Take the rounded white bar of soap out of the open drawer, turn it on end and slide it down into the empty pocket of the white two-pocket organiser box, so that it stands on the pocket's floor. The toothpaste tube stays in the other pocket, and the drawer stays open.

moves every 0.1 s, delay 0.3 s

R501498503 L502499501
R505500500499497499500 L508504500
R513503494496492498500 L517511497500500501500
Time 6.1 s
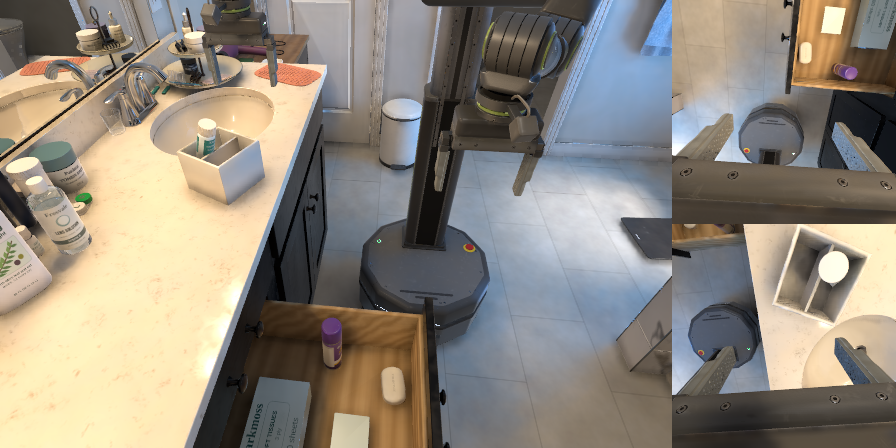C544 R457586449500600500401500513110e444505517 L559598371500600500401500513110e599562430

R518508486495487498500 L524518495
R521512478495484497500 L528523494501500501500
R524516471494483497500 L530525495
R526519466494482498500 L530526496
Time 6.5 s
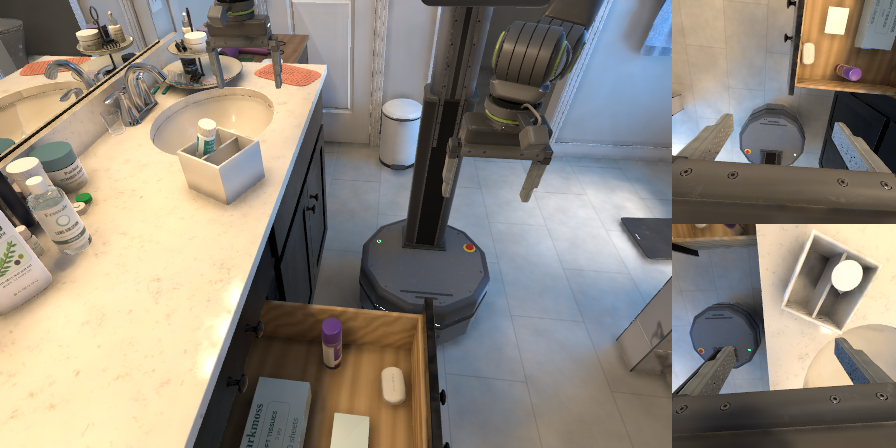C544 R460587446502600497400502505110e444511518 L564601370499600500401499513110e601564430

R528520463495481498500 L529526499
R530520461495480498500 L528525501499500499500
R531520460495480499500 L525522503
R532520460495481500500 L522518503
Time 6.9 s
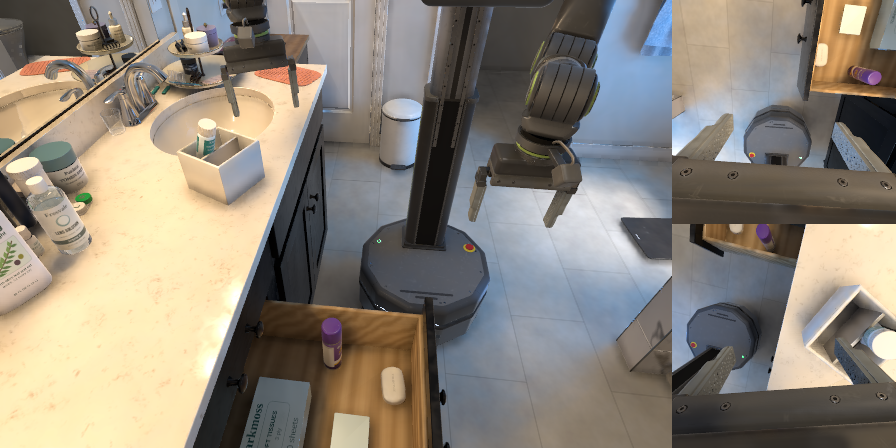C544 R470595432508599490403506478110e449549511 L576613367499600501401499513110e609571430

R533520459496481500500 L514511503
R534520459496480501500 L506504502
R535519458496480501500
R535517458497480502500
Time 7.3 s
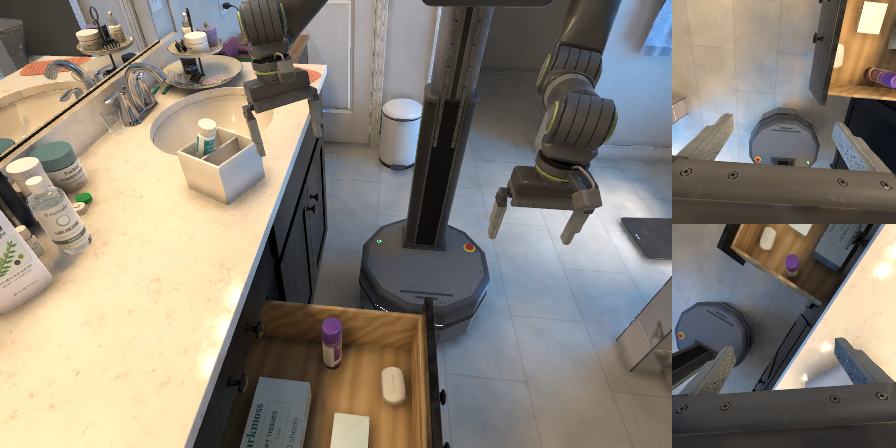C544 R483604414513598486414505449110e467576491 L586622367500600501401500513110e615577433

R536515459498480502500
R538514460499480503500
R538513460499480503500
R538512461499480503500
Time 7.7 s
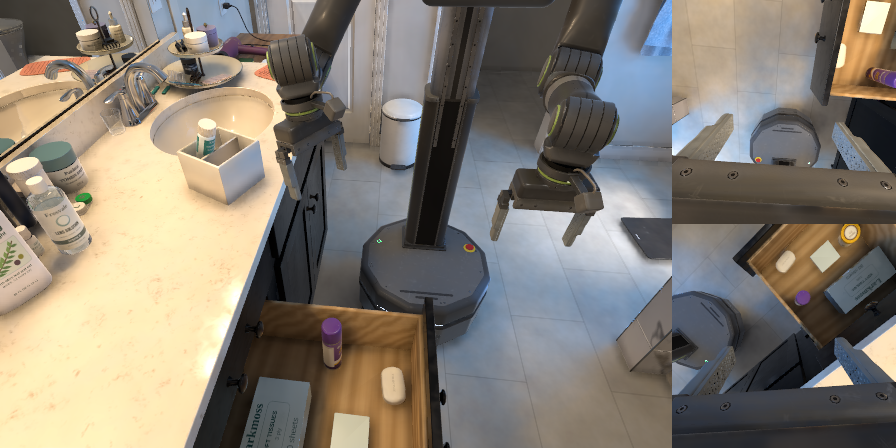C544 R498613394516598487434501425110e489586472 L586622367500600500401500513110e616578434

R537512463500480503500
R536511464500480503500
R534510466499481503500
R532509470499482503500
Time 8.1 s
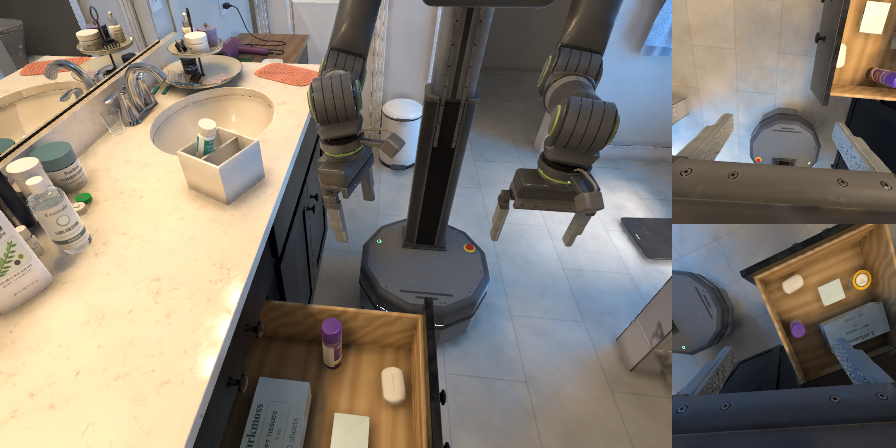C544 R514619376516598492460499408110e507584454 L587622367500600500401500513110e616578434

R528507475499484503500
R524505480499486502500
R515503488499491501500
R506500496
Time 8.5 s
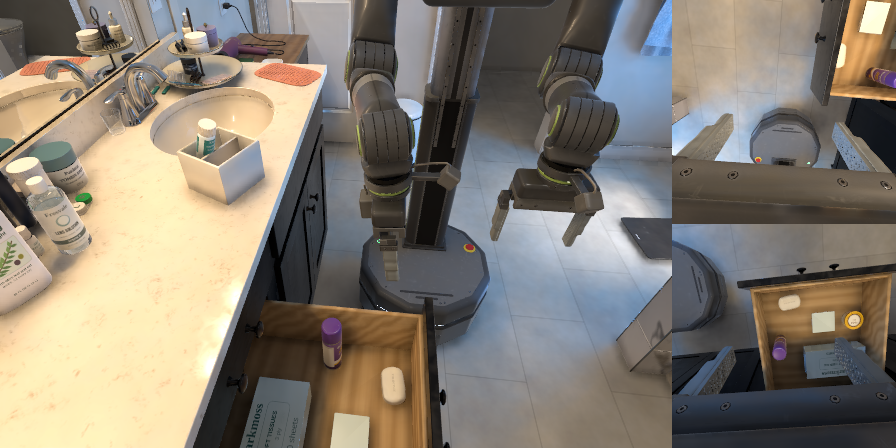C544 R529624361513599497488499401110e521574438 L586622367500600500401500513110e616578434

hold
hold
hold
hold
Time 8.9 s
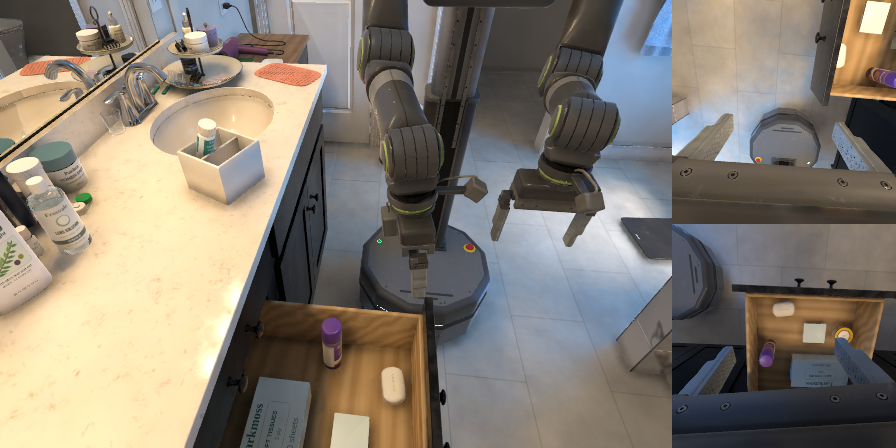C544 R534625356512599498499498400110e526566431 L587622367500600501401500513110e616578434

hold
R501498503 L502499502
hold
hold
hold
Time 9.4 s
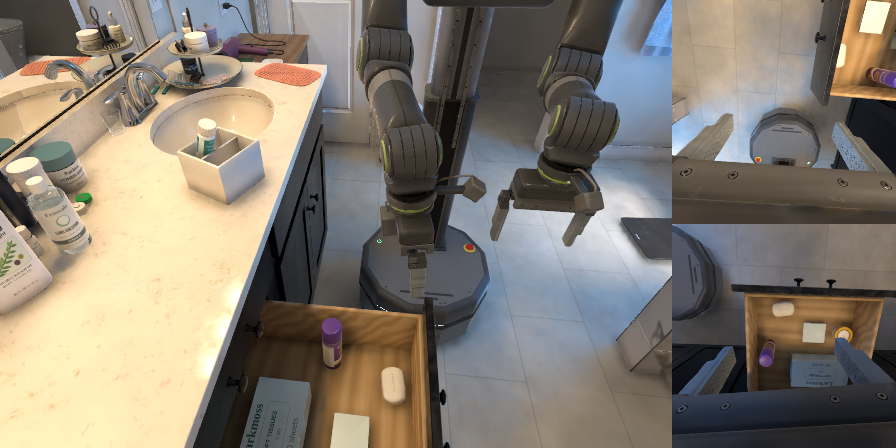C544 R534625356512599498499498400110e526566431 L587622367500600501401500513110e616578434

hold
R501500502 L501501502
R501503502e501500496 L501504502e500503497
R501507502e501504496 L501507501e500507497
R501510502e501507496 L501510501e500509496
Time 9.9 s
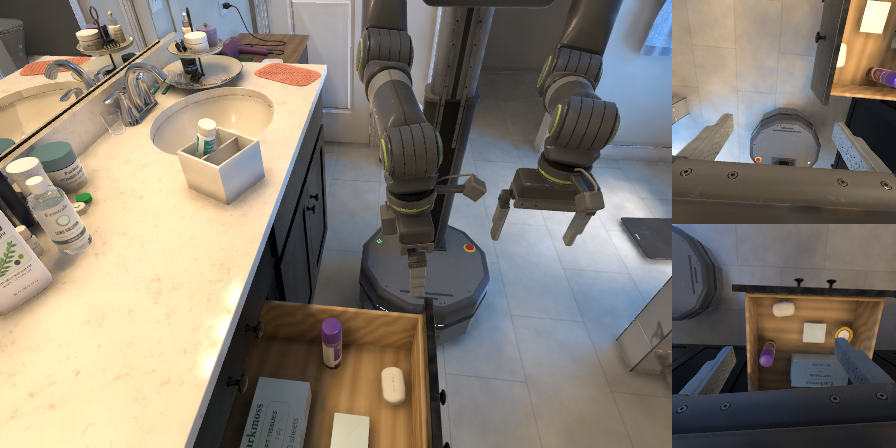C544 R534625356512599498499498400110e526566431 L587622367500600500401500513110e616578434

R500513502e501509496 L500513501e500511496
R500516502e500513497 L501517501e500515497
R500519502e500515496 L501519501e500518497
R501521502e501516496 L501521501e500519497
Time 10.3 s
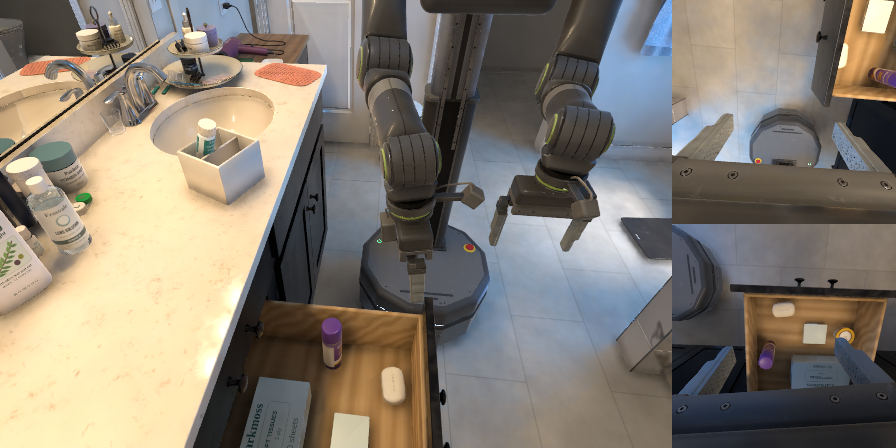C544 R534630356512599498499498400110e526570431 L587627368500600500401500513110e616582435

R501524502e501516496 L500524502e500519497
R501524502e501516496 L500524502e500519497
R500521502e501516496 L501522501e500519497
R500520502e501516496 L501521501e501518497
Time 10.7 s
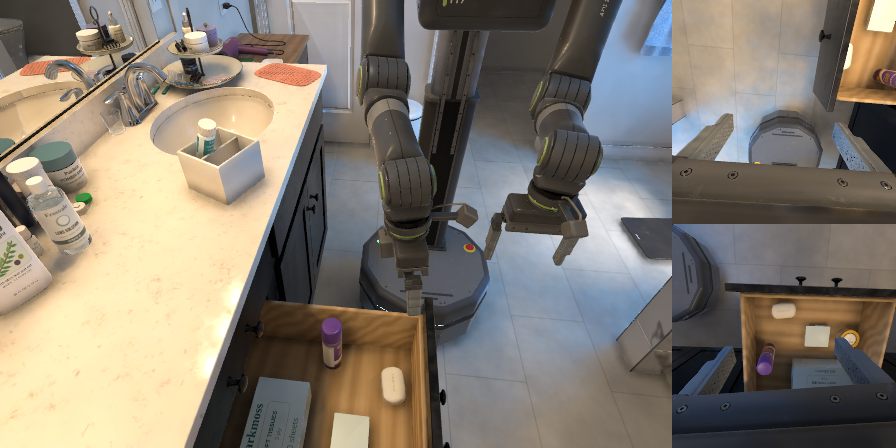C544 R534639356512599498499498400110e526579431 L587636367500600500401500513110e616591434

R500519502e501515496 L501520501e500518497
R501519502e501515496 L501520502e500518497
R501519502e501515496 L501520501e500518497
R501518502e501516497 L501518501e500518497
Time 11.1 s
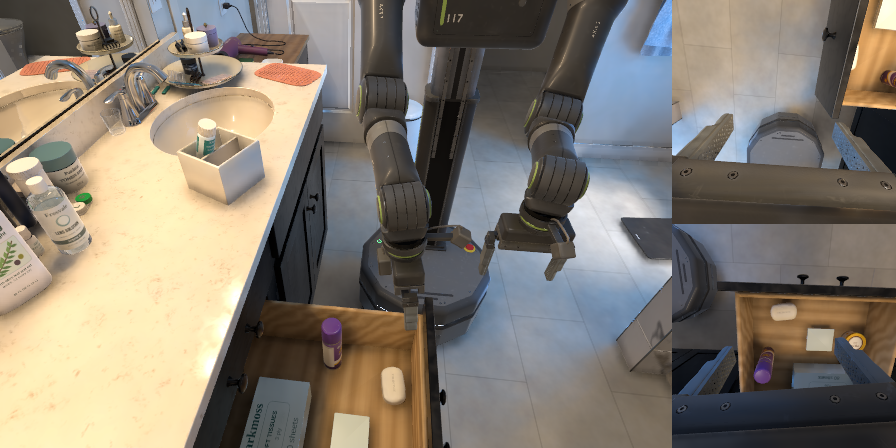C544 R534650356512599498499498400110e526588431 L587647368500600500401500513110e616600435

R501519502e501516497 L500518501e500518497
R500520503e501516497 L500520501e500518497
R500519502e500515497 L501520501e500518497
R500518502e500515496 L501519501e500518497
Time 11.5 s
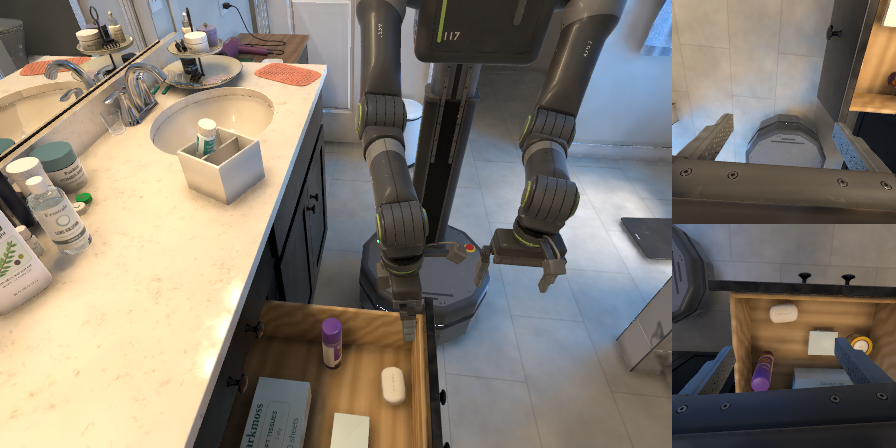C544 R534659356512599498499498400110e527597431 L587656368500600500401500513110e616610435

R501519502e501515496 L501520501e500518497
R501519502e501515497 L500519501e500518497
R501519502e501516497 L501519502e500518497
R500518502e500516497 L501518502e500518498
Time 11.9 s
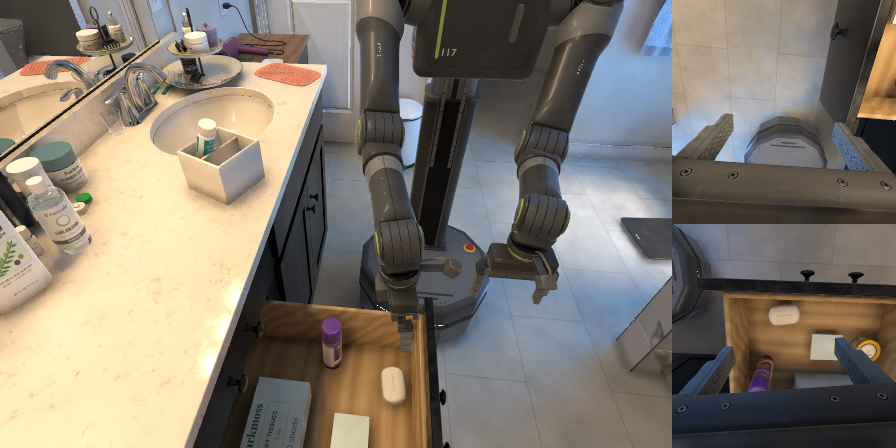C544 R534668356512599498499498400110e526606431 L587665368500600500401500513110e616619435

R500518502e500515497 L501518501e500518497
R500519502e501515496 L500520501e500518497
R501519502e501515496 L500520501e500518497
R501518502e501515497 L501519501e500518497
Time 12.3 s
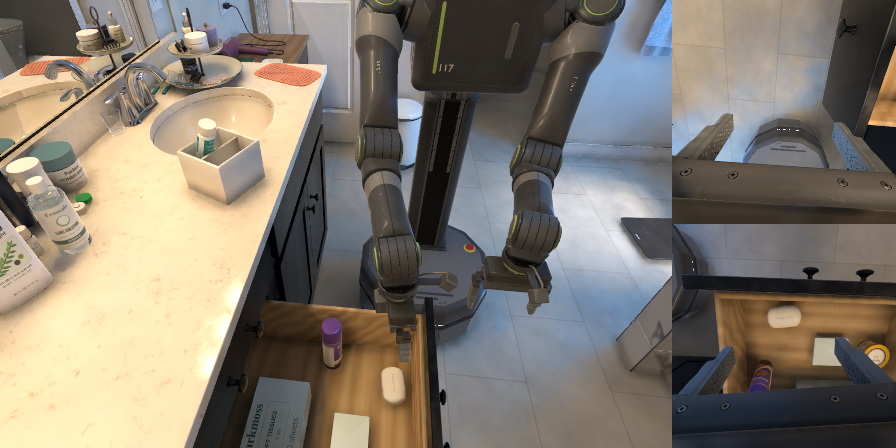C544 R534677356512599498499498400110e527615431 L587674368500600500401500513110e616628435

R500518502e501515497 L501518501e500518497
R500519502e501515497 L501519501e500518498
R500519502e501515497 L500519501e500518498
R501518501e501515497 L500518501e500518497
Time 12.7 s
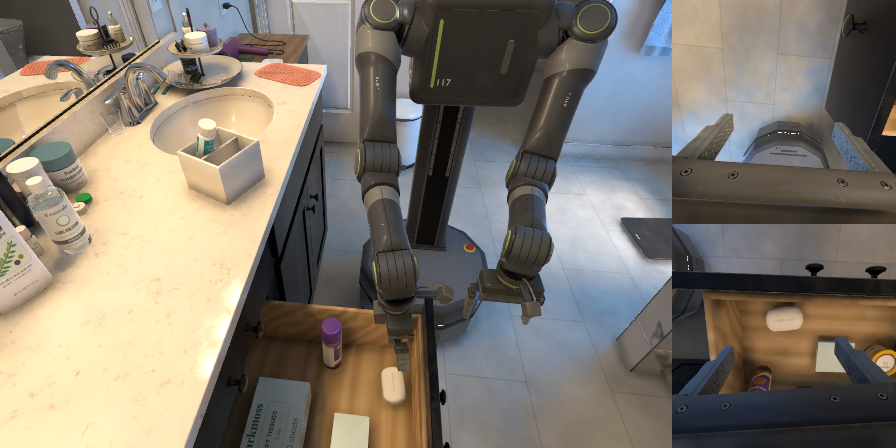C544 R534686356512599498499498400110e527624431 L587683368500600500401500513110e616636435

R501518501e501516497 L500519501e500519497
R500520502e501517497 L501521501e500519498
R500519502e500517497 L501520501e500519498
R500520502e501517497 L501520501e500519498
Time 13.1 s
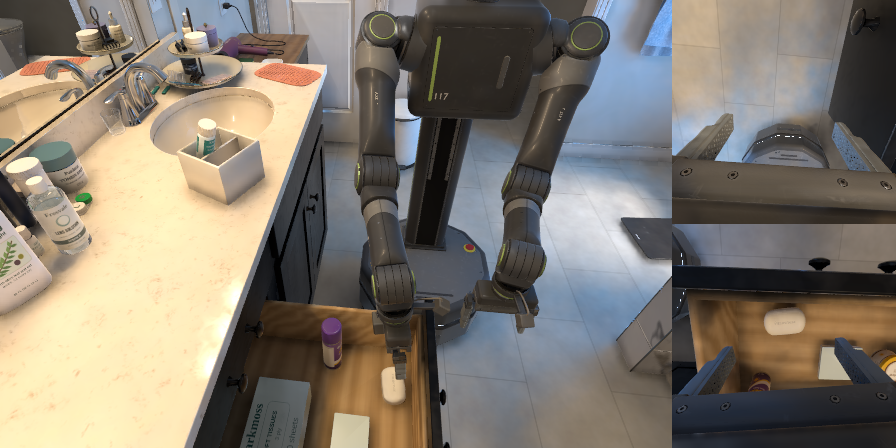C544 R534695356512599498499498400110e527633431 L587692368500600500401500513110e616645434

R501520502e501516497 L500520501e500519498
R501519502e501516497 L500519501e500518498
R500518502e501516497 L501519501e500518498
R500518502e500516497 L501518501e500518498
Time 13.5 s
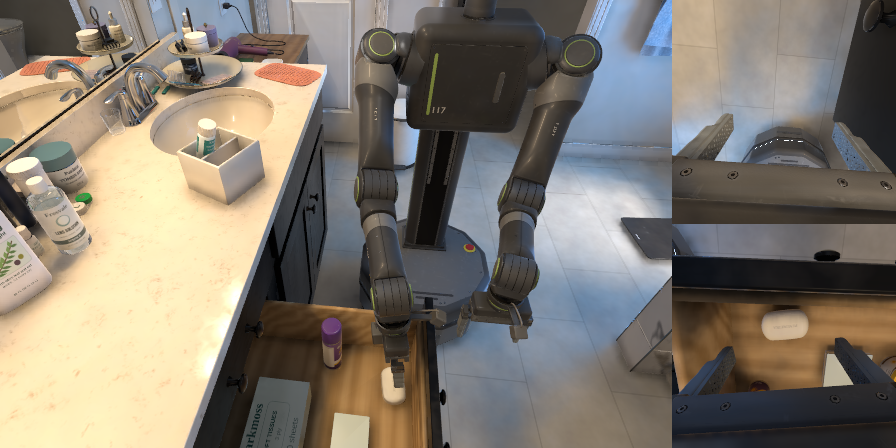C544 R534704356512599498499498400110e526642431 L587701368500600500401500513110e616655434

R500518501e500516497 L501519501e500518498
R500519501e501516497 L500519501e500518498
R500519501e501516497 L500519501e500518498
R501517502e501517498 L500518501e500518498
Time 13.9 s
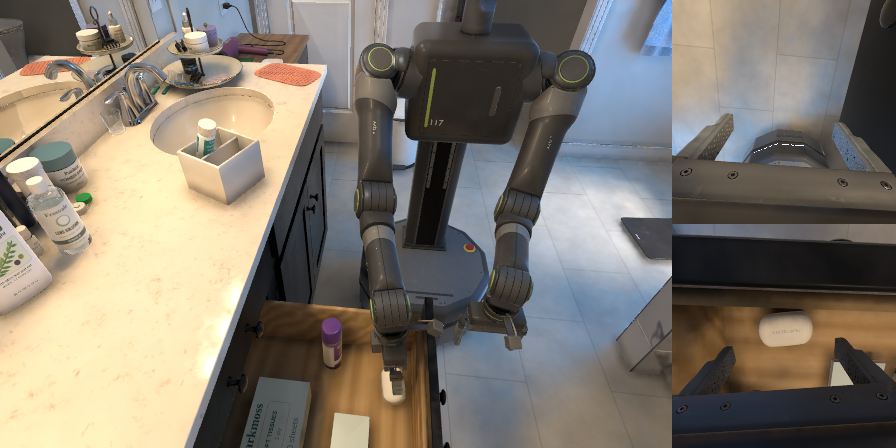C544 R534713356512599498499498400110e526651431 L587710368500600500401500513110e616663434

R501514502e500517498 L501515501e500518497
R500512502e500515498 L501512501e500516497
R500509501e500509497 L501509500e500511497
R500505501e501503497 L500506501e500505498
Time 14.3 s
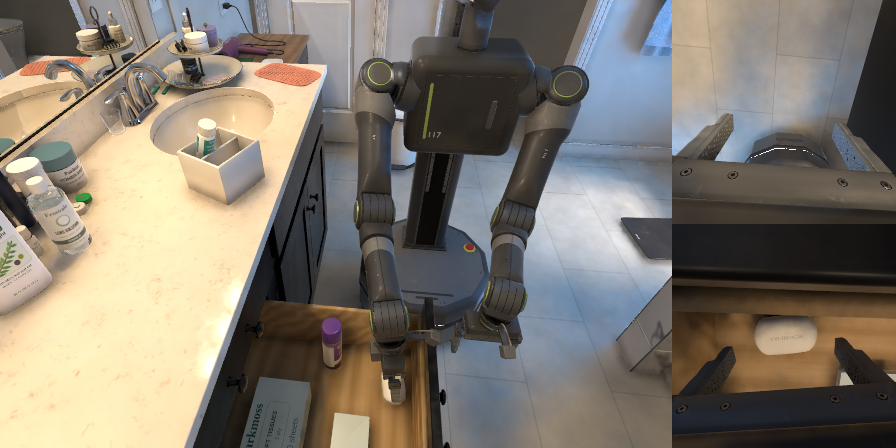C544 R534721356512599498499498400110e526660431 L587719368500600501401500513110e616672434

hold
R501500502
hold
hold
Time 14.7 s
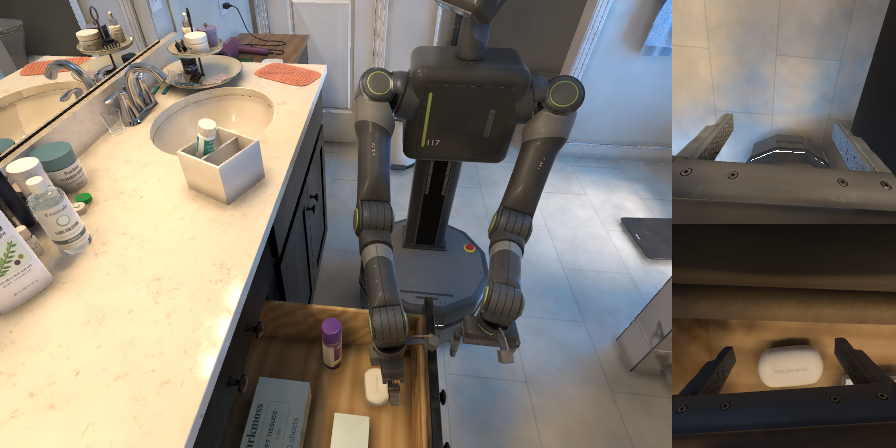C544 R534725356512599498499498400110e526666431 L587722368500600500401500513110e616678434

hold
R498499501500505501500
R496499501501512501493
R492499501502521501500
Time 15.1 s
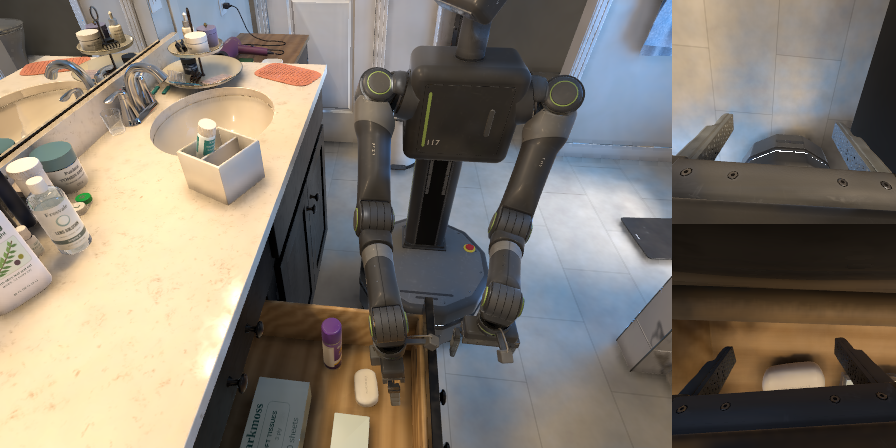C544 R534725356512599498499498400110e526666431 L587722368500600501401500513110e616678434

R489499500502529501487
R488500500502534501500
R488500500501536501485
R488500500501537501500
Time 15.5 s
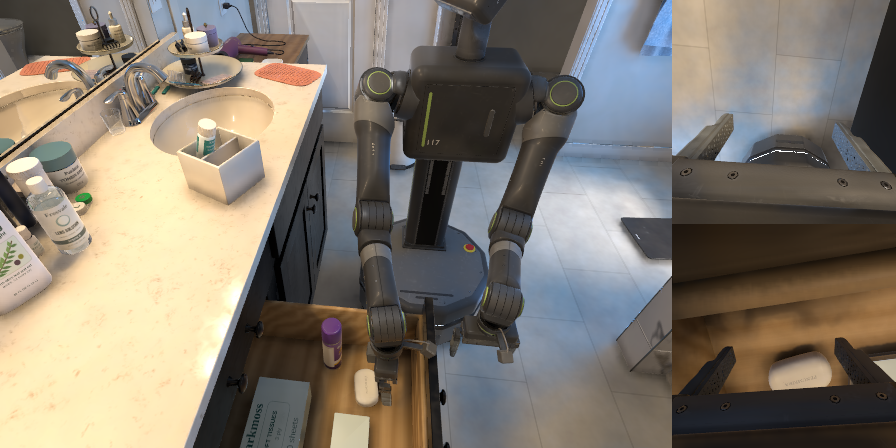C544 R532725356510599497475500403110e526666431 L587722368500600501401500513110e616678434

R487499500501537501494
R487499500501537501500
R487499500501537501495
R488500500500535500500
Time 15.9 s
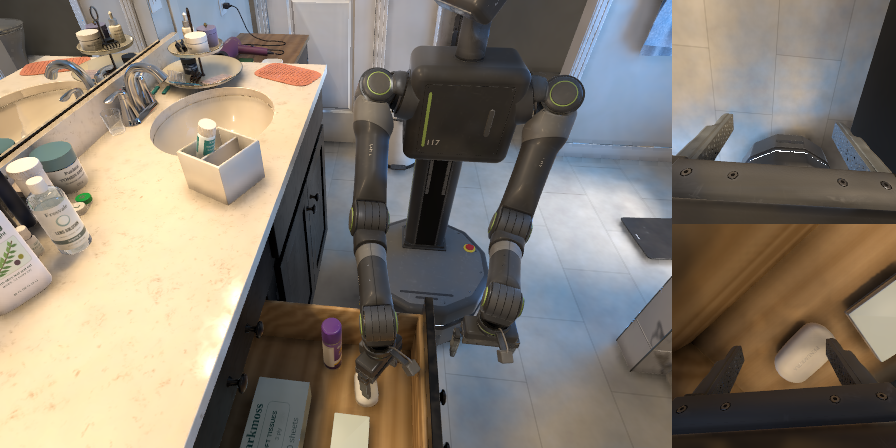C544 R526726356506600495428501431085e523667432 L587722368500600501401500513110e616678434

R489499499499532500500
R492499500500524500500
R495499501500515500500
R498499501499507500500
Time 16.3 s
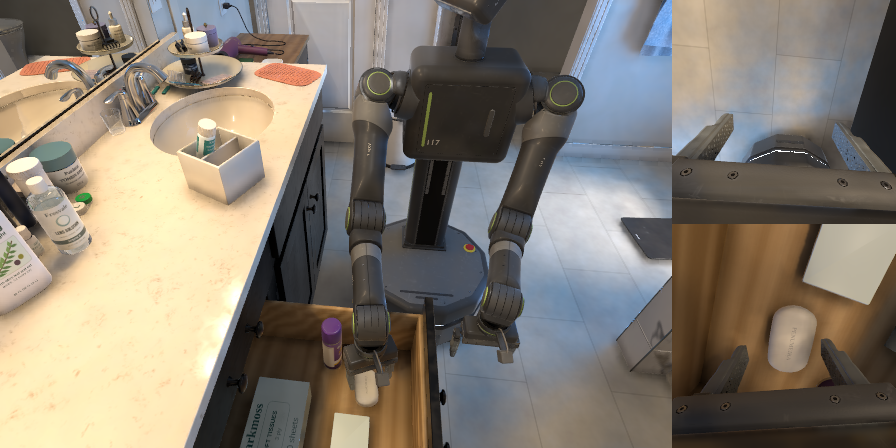C544 R520726355503600493402501478080e521667432 L587722368500600501401500513110e616678434

R500499502500502500497
R500499502500500500497
R500499501500500500497
R500499501500500500497
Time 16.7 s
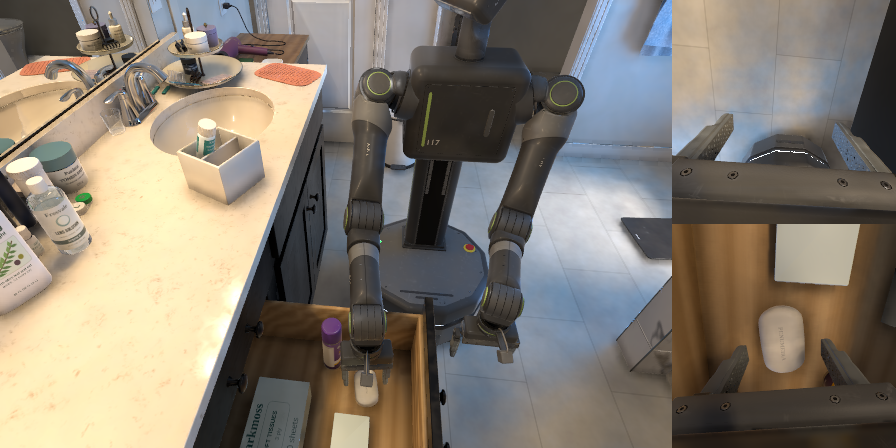C544 R518726355501600492400501498080e520667432 L587722368500600501401500513110e616678434

hold
hold
R502502502
R502505502
R502509502499499501500
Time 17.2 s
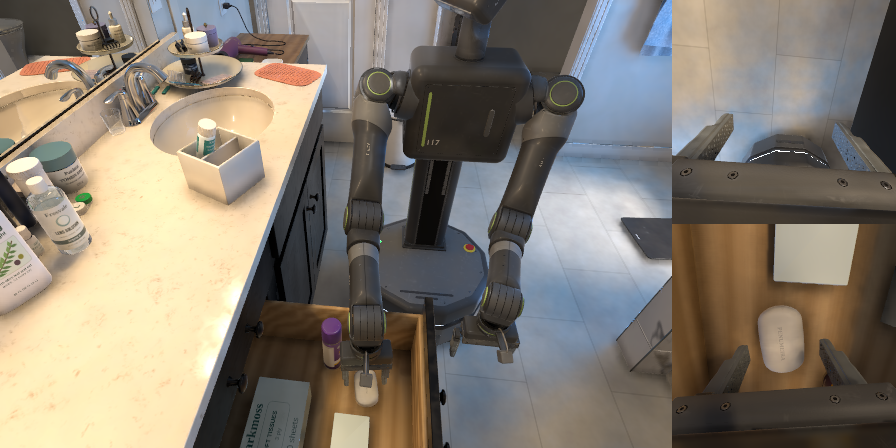C544 R518726355501600493400501498077e520667432 L587722368500600501401500513110e616678434

R502512503
R502514503
R502512502
R501508501
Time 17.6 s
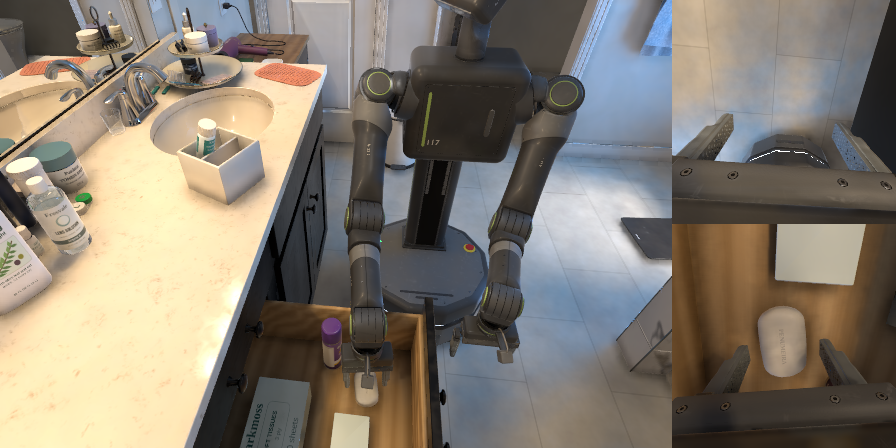C544 R519729355501600492400501498077e521667432 L587722368500600501401500513110e616678434

R501505501
R501502501
hold
hold
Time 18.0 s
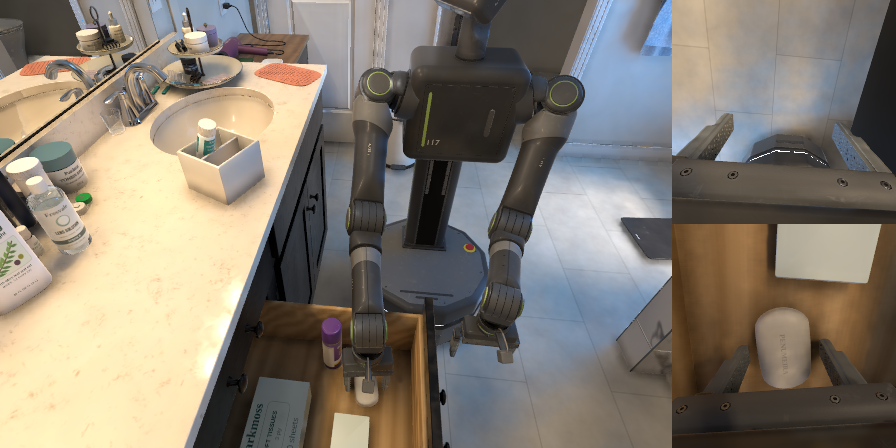C544 R519735355501600492400500498077e522667432 L587722368500600501401500513110e616678434

R500498502500500500460
R500498502500500500460
R500498502500500500460
R501499502500500500460
R501499502500500500460
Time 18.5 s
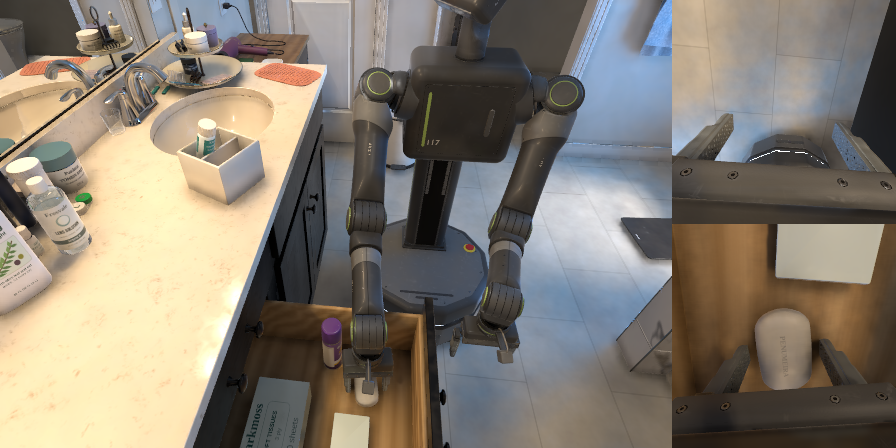C544 R519735355501600492400501497077e522666432 L587722368500600501401500513110e616678434

R501499502500500500490
R501498502500500500490
R501495502500500500490
R500490502
R500483502
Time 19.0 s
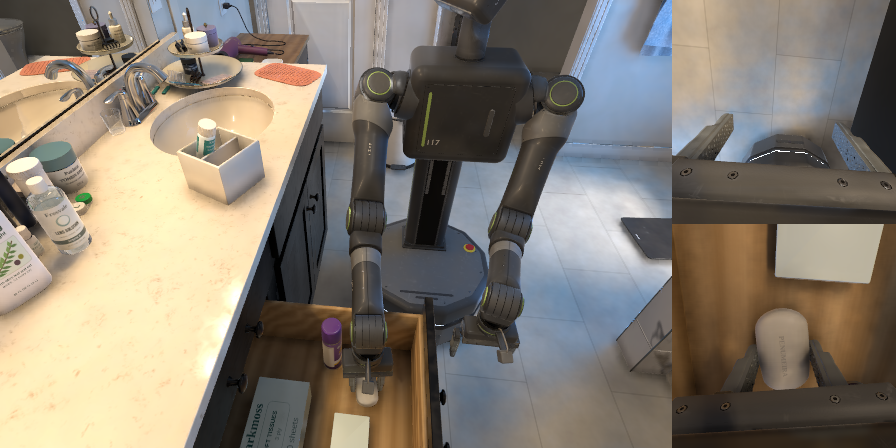C544 R519735355501600492400501498053e522666432 L587722368500600500401500513110e616678434

R500480503
R500483502
R500487502
hold
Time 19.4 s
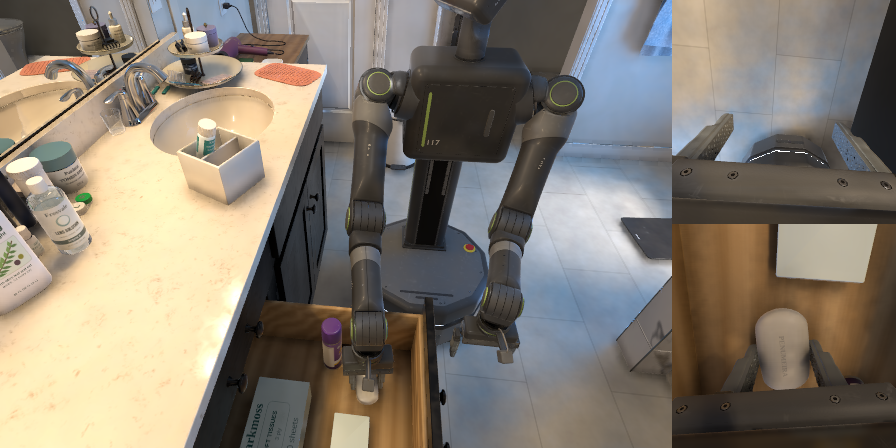C544 R519731355501600492400501497053e521668433 L587722368500600501401500513110e616678434

R500497501
hold
hold
hold
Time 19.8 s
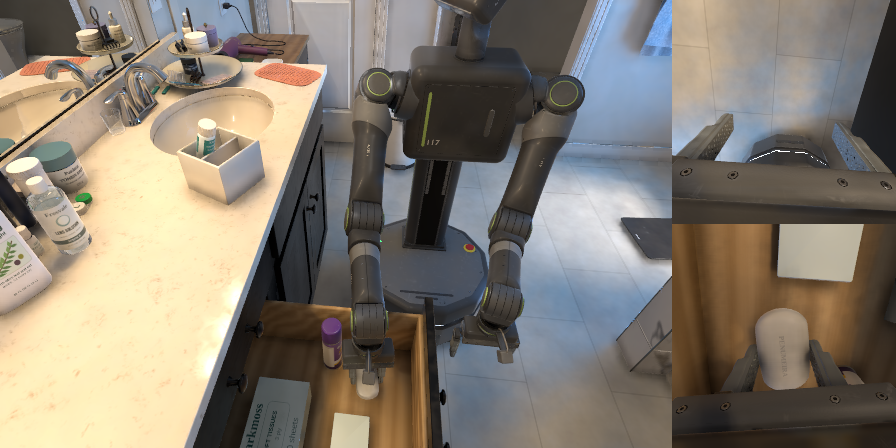C544 R519726356501600492400501497053e521669434 L587722368500600501401500513110e616678434

R501497501 L501497501
R501494501e500493498 L501494501e500494498
R501490501e500489498 L501491500e500490498
R501487502e500485498 L501488501e500486498
R500484502e500482498 L501486501e500483498
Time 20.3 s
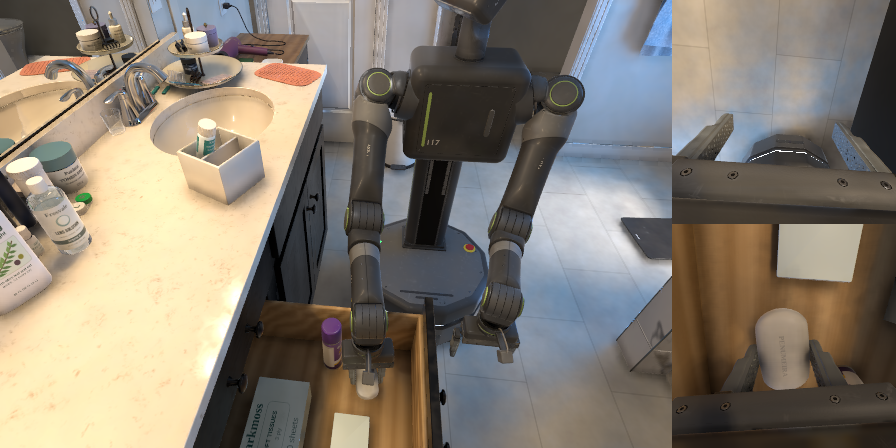C544 R519726356501600492400501498053e521668433 L587722368500600501401500513110e616678434

R500481501e500479498 L500483501e500480498
R500479501e500478498 L500479501e500479498
R501476501e500478498 L500476501e500478498
R501475502e500478498 L501475501e500478497
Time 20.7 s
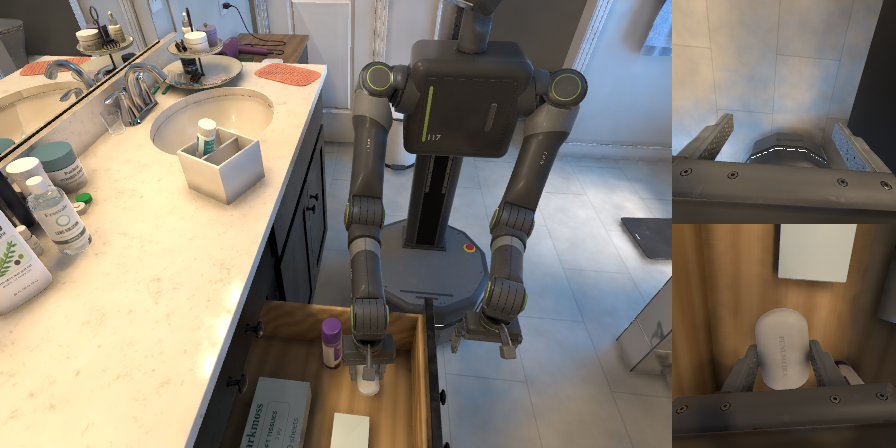C544 R519721356501600492400501498053e521664434 L587717368500600500401500513110e616673434

R501476501e500477498 L501477501e500478498
R500479501e500477497 L501480501e500478498
R500479501e500477497 L501480501e500478498
R500478502e500477498 L501479501e500478498
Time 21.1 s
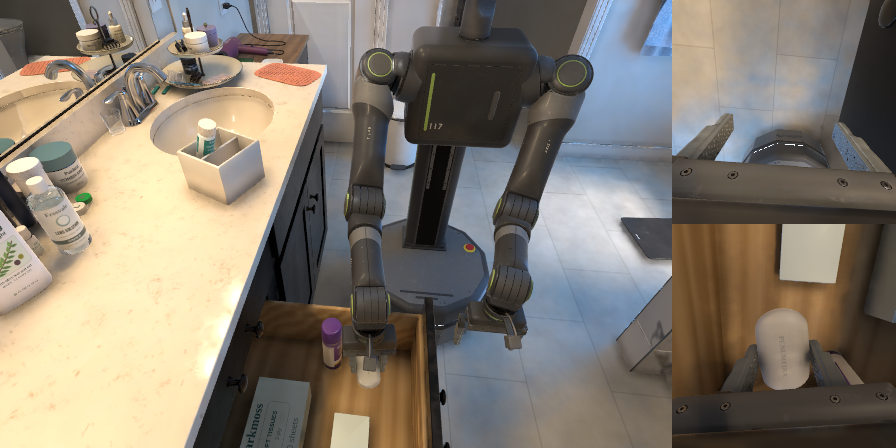C544 R519711356501600492400501498053e520655434 L587707368500600501401500513110e616665434

R501478502e500477498 L500478501e500477498
R501479502e501476497 L500479501e500478498
R501480501e501476497 L501480501e500478498
R501478501e500476497 L501480501e501478498
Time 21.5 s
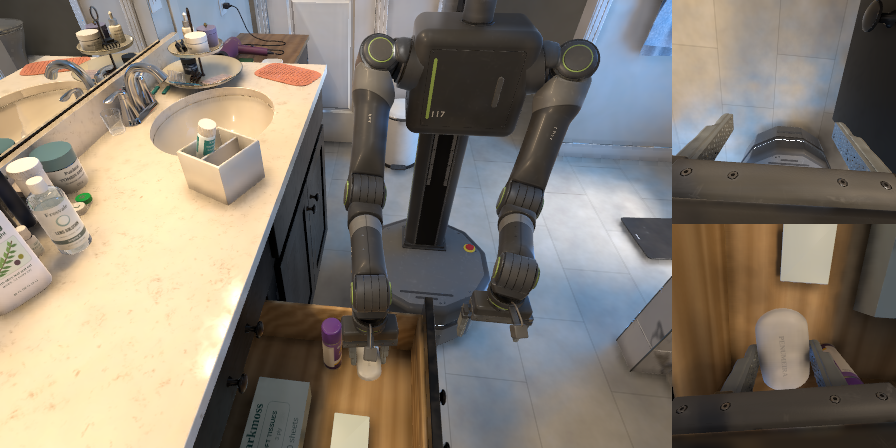C544 R519702356501600492400501497053e520647434 L587698368500600500401500513110e616656434

R501478501e500477497 L501480501e500478498
R501479501e500477497 L501480501e500479497
R500480502e500478497 L501480501e500479497
R500480502e500478498 L501480501e500479497
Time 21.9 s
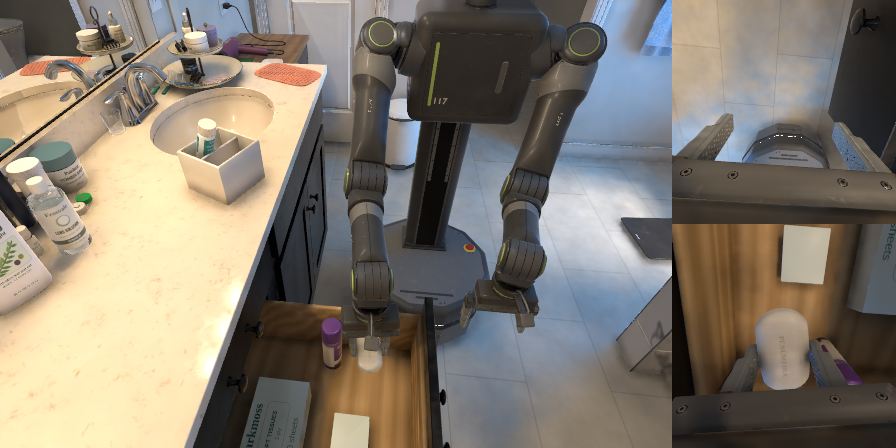C544 R519693356501600492400501498053e520638434 L587689368500600500401500513110e616647434

R500480502e500477497 L500480501e500478498
R501479501e501476497 L500480501e500478498
R501479501e501476497 L501480501e500478497
R501479501e501477497 L501480501e501478497
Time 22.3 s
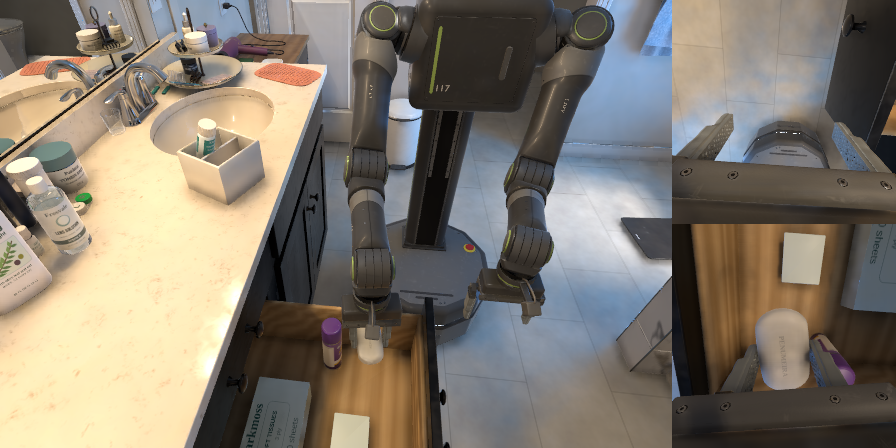C544 R519685356501600492400501497053e520629434 L587681368500600500401500513110e616639434

R501479502e500477497 L501480501e500479497
R501479502e500477497 L501480501e500479498
R501479502e500477497 L501480501e500478498
R501479502e500476497 L501480501e500478498
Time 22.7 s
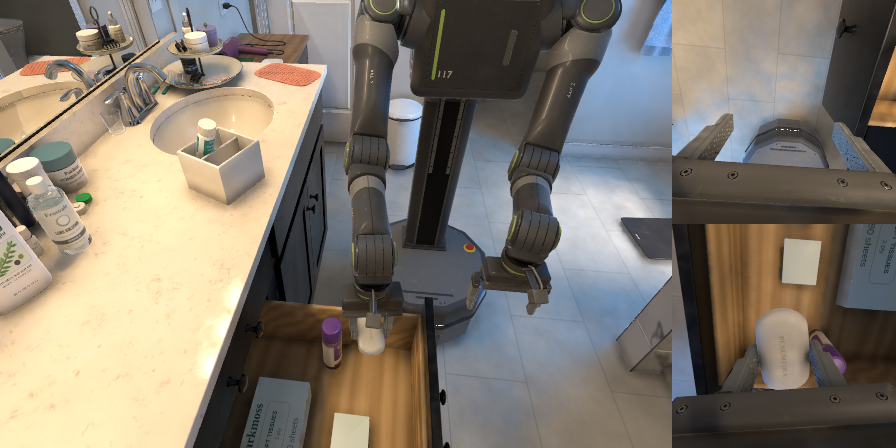C544 R519676356501600492400501498053e520621434 L587672368500600500401500513110e616630434

R500480501e500476497 L501480501e500478498
R500480501e500476497 L501480501e500479497
R501479502e500477497 L501481501e500479497
R501479502e501477497 L501481501e500478498
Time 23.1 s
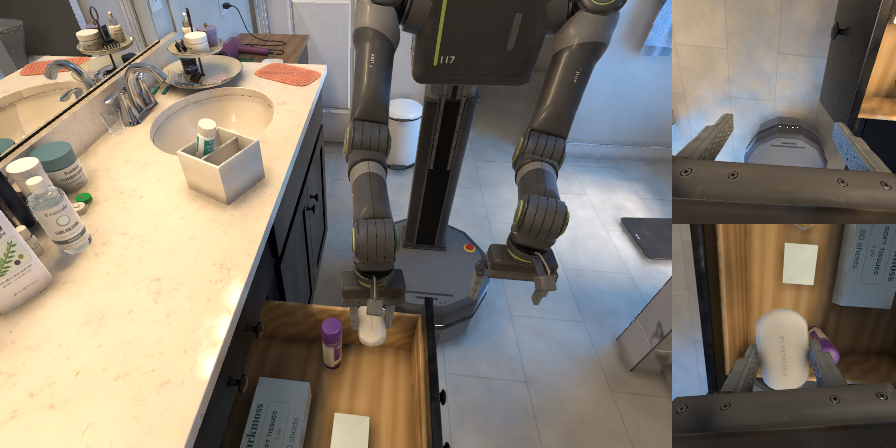C544 R519667356501600492400501498053e520612434 L587664368500600500401500513110e616621434

R501479502e500476497 L501479502e500478498
R501478502e500476497 L501478502e500478497
R501479501e500476497 L500480501e500478497
R500480501e500476496 L500480501e500478497
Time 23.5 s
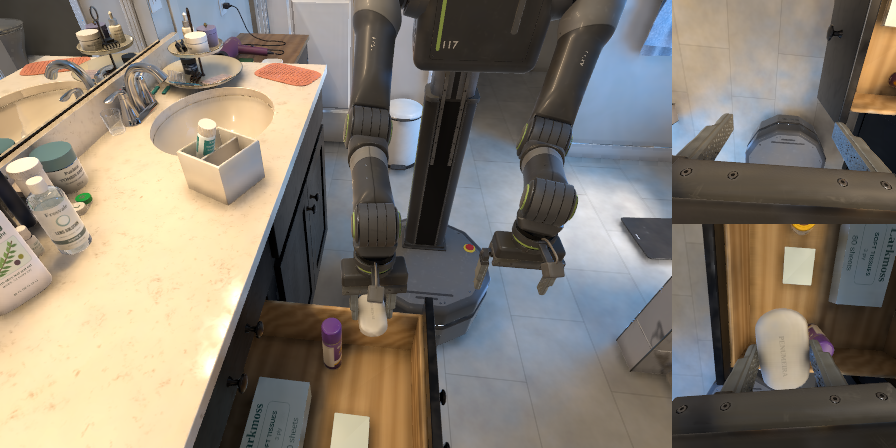C544 R519659356501600492400501498053e520604434 L587655367500600500401500513110e616613434

R500479502e500476497 L501480501e500478497
R501479502e500476497 L501480501e500478497
R501480502e501476497 L501481502e500478497
R501479502e501476496 L501480502e500478497
